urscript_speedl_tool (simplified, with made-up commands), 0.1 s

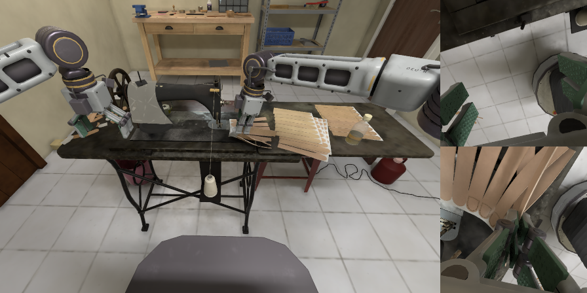R 84 414 540, -13 99 2, 8 4 -100, 2. L -333 342 426, 0 100 0, 100 0 -2, 112. Camera 1255, 0 68 73, 100 0 0

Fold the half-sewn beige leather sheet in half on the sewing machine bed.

right: speedl(in_tool([0.031, -0.136, -0.067, 0.20, -0.26, 0.00]), a=5)
right: rq_move(243)
left: speedl(in_tool([0.000, 0.000, 0.000, 0.00, 0.00, 0.00]), a=5)
left: rq_move(0)
